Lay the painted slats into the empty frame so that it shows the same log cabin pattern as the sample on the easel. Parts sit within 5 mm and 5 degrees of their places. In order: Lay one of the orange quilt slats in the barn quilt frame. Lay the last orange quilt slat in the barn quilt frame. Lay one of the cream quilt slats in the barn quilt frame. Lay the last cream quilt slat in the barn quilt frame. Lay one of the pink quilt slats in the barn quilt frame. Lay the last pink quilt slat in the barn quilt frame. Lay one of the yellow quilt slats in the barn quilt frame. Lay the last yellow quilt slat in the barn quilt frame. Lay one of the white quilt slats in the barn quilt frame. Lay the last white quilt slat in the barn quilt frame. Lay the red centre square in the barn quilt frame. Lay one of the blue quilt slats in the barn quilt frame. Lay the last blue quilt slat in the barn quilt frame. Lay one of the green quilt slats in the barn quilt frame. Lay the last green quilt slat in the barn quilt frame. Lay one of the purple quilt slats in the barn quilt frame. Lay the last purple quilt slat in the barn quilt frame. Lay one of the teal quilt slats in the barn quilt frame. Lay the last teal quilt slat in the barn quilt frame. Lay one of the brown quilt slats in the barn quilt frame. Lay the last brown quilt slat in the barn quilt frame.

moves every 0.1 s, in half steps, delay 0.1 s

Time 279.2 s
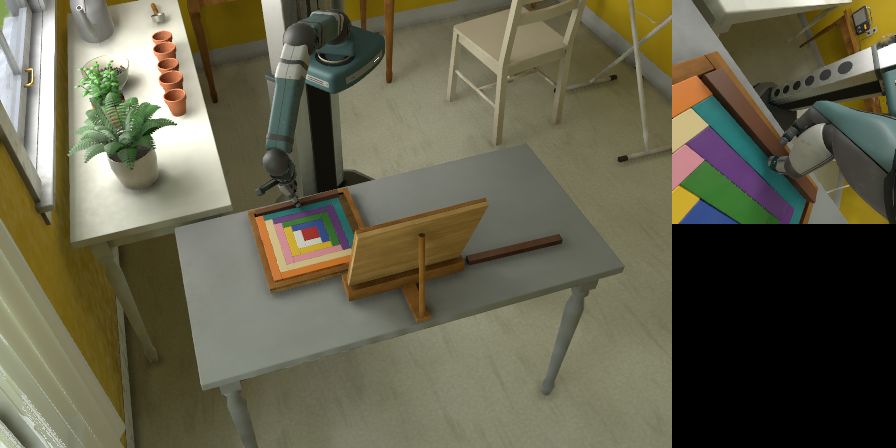C546 R447851621536593487475523594010t515528624i515563625m507544564e459743672

R497502500
R499502501
hold
hold
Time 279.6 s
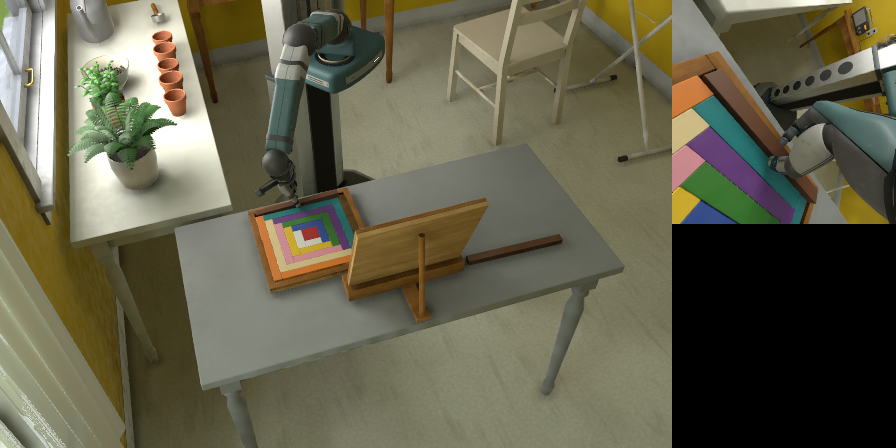C546 R447851621536592487475523594010t515528624i515563625m507544565e459744671

R497502500
R493502498500502500500
R492502500
R493502501
hold
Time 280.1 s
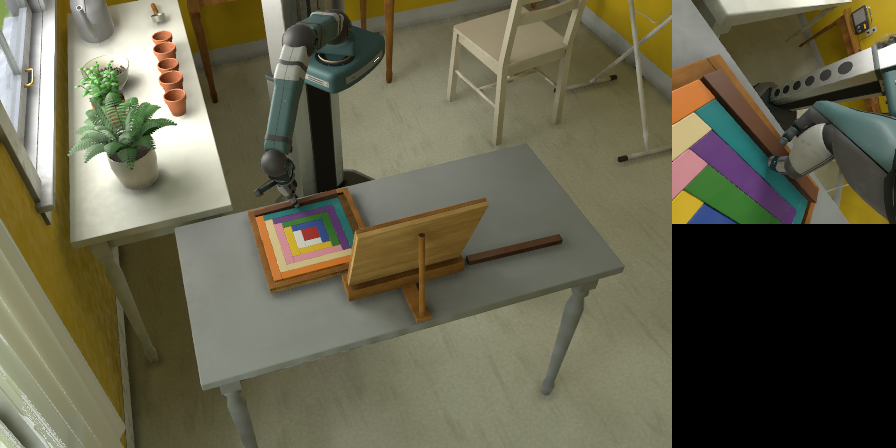C546 R446851621536593487475523594010t515528624i515563625m507544565e459744671

hold
R500500500
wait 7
Rt503506498i501495499
Rt501503500i500498500
R497500500t500499500i500501500
R497498500t500498500i500503500
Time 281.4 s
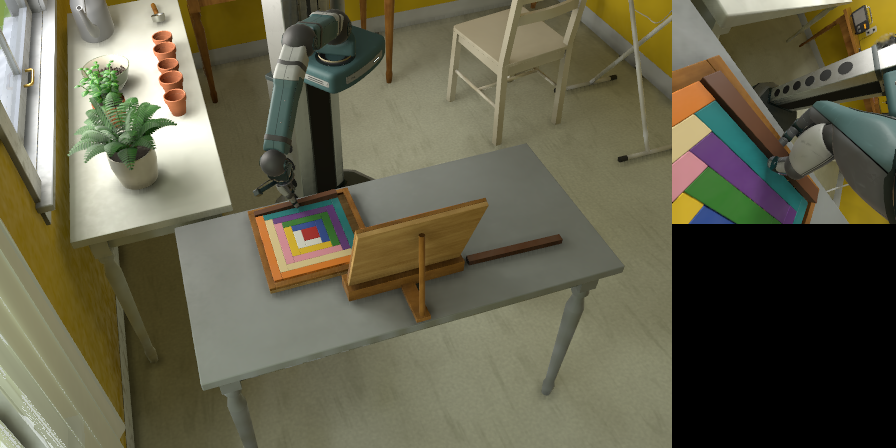C546 R446851621536592487475523594011t515527624i515563625m507544565e458744672

R499494499t500496500i500505500
R500488500t500496500i500507500m500500502
R500484500m500498504
R500488500m499499507
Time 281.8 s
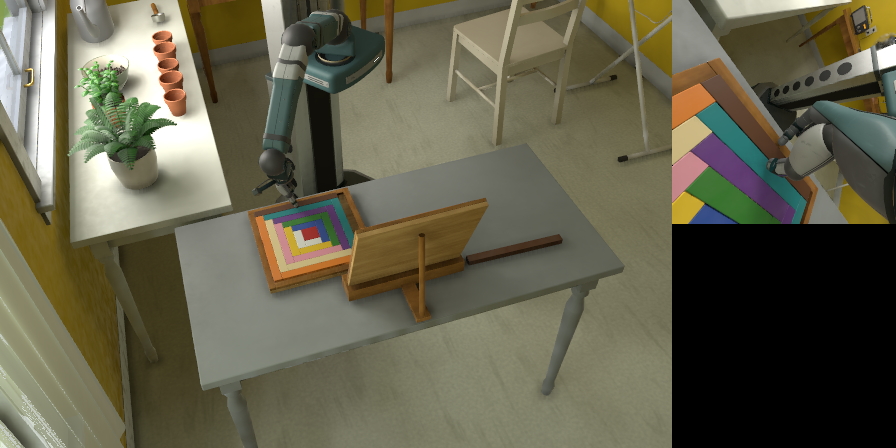C546 R446850621536592487476523594018t515524624i515569625m507544566e458743672

Rm499500506
Rm499501505
Rm500500502
Rm500500502
